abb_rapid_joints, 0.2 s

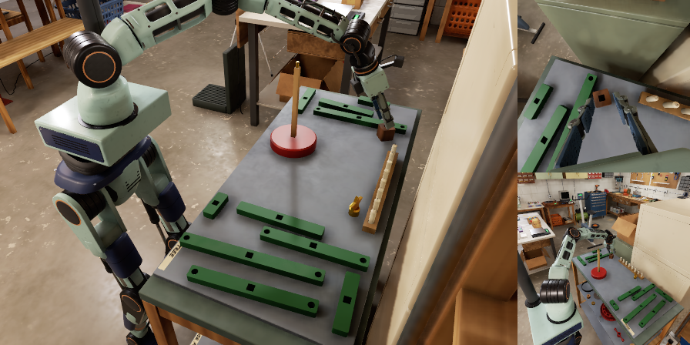R joints 120 -71 124 64 72 47 -35, 669 429 92, 38 26 -89, 56 -83 0, 44. Torso joints 438. Base. Camera 745 -622 707, -32 70 -64, 91 41 -1
MoveAbsJ [120.5,-70.6,123.7,63.7,72.4,47.3,-35.2], vmax, fine, tool0;
g_MoveTo 44.5;
Set_torso [437.9];
Set_base [0.0,0.0,0.0];

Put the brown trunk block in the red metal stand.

MoveAbsJ [120.4,-70.8,123.9,63.6,72.8,46.4,-35.4], vmax, fine, tool0;
Set_base [-0.1,-0.1,0.0];
